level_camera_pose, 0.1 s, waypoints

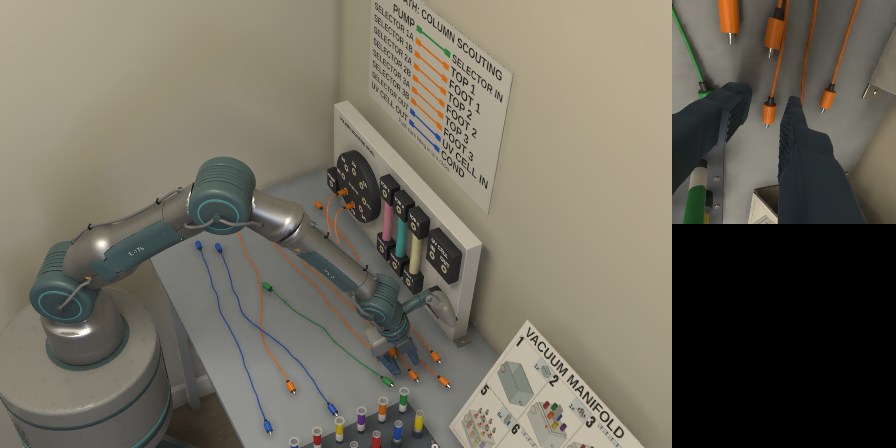R 163 1406 1066, 32 94 13, 87 -34 35, 30. Base. Camera 1451, 0 69 73, 100 0 0
R541852517532594513587466535030 B500500500

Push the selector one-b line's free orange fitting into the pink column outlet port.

R541853517532594512587466536020 B500501500
